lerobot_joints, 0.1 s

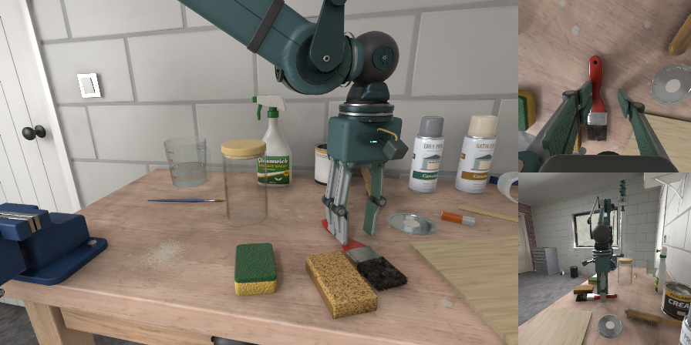R joints -9 51 123 -1 91 -97, 1025 163 35, -2 -1 -100, 96 28 -2, 59. Torso joints 196. Camera 867 -335 316, -5 95 -32, 100 4 -4
{"j1.pos": -9.5, "j2.pos": 50.8, "j3.pos": 123.4, "j4.pos": -0.5, "j5.pos": 91.4, "j6.pos": -96.6, "grip.pos": 36, "t1.pos": 195.9}

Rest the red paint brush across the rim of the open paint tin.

{"j1.pos": -9.4, "j2.pos": 49.7, "j3.pos": 123.3, "j4.pos": -0.2, "j5.pos": 90.1, "j6.pos": -96.6, "grip.pos": 36, "t1.pos": 195.6}
